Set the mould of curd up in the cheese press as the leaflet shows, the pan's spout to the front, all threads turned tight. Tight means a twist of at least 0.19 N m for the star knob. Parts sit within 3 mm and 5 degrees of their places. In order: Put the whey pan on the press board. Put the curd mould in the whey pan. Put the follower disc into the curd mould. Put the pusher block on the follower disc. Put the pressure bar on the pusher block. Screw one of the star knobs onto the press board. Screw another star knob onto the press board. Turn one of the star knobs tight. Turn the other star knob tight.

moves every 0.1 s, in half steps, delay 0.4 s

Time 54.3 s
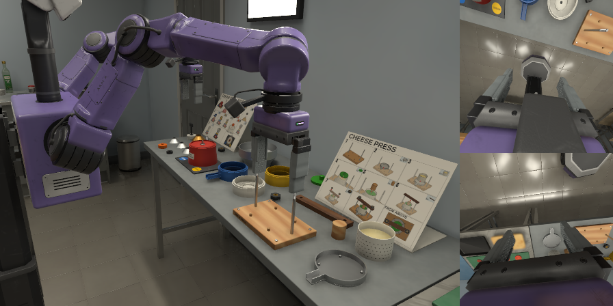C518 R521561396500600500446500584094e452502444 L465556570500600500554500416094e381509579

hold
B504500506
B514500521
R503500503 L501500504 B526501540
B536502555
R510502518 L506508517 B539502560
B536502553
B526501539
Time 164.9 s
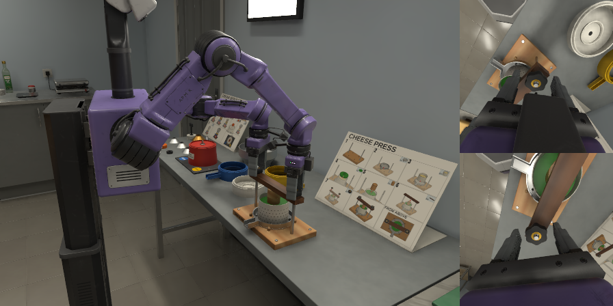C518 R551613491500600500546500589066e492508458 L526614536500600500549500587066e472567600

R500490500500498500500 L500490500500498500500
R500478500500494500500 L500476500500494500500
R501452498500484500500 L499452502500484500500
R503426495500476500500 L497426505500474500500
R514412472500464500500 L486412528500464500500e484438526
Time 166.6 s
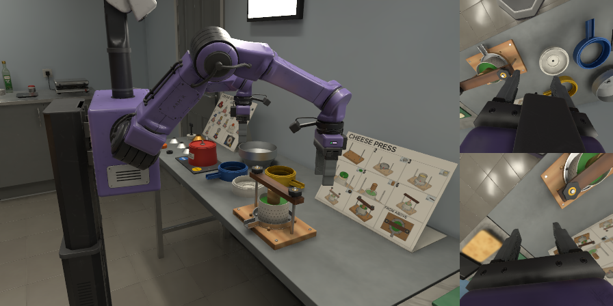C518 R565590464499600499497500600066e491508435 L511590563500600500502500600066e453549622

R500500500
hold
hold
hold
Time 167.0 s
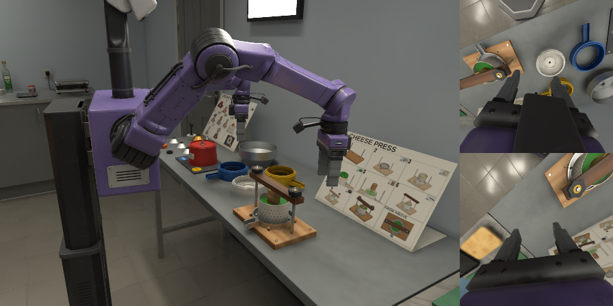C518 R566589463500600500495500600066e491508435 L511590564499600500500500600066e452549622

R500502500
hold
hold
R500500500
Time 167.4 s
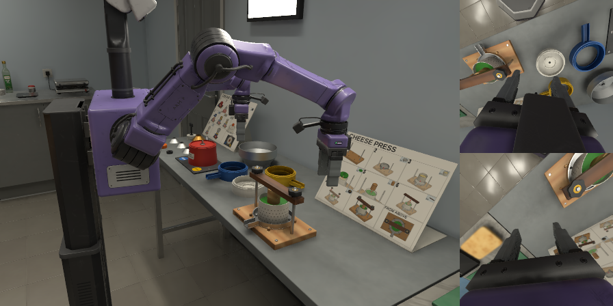C518 R566589463500600500495500600066e491508435 L511590564499600500500500600066e452549622

hold
hold
hold
hold
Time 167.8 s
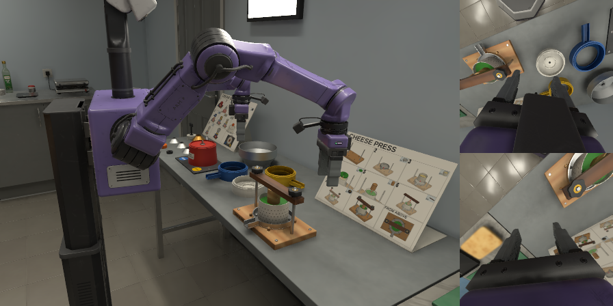C518 R566590463500600500495500600066e491508435 L511590564499600500500500600066e452549622

done
